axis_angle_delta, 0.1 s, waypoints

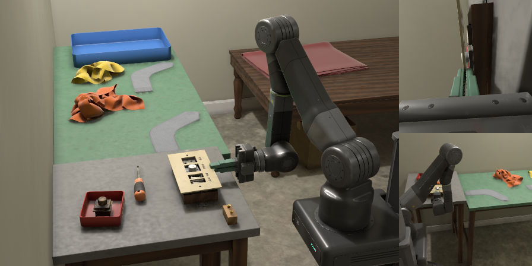R 390 -220 50, 100 1 -3, -3 0 -100, 3. Base. Camera 758 1290 960, -19 -87 -45, -98 22 -1

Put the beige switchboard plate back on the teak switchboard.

position: 0.0 -0.2 -0.8; rotation: 0.03 -1.00 -0.02 0.2; gripper: 0.0
base: 0.0 0.0 0.0
